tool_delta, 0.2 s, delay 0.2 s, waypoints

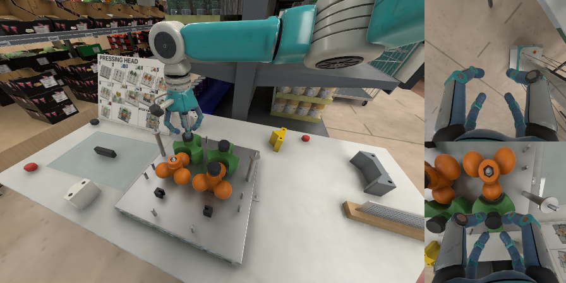R -80 256 341, 0 100 -1, -34 1 94, 36, tips 0 -29 123, 23 0 121, 0 20 119, -24 0 121. L -464 208 -84, 0 100 1, 39 -1 92, 54, tips 0 34 123, 33 0 123, 0 -34 123, -33 0 123. Base. Head -25 42. Camera 1222, 0 67 74, 100 0 0

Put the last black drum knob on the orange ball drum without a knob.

R496505450500500474516t500496500i510500502m500512504r491500502 L500500499500500501499t500499500i500500500m500500500r500500500 B500500500 E500500
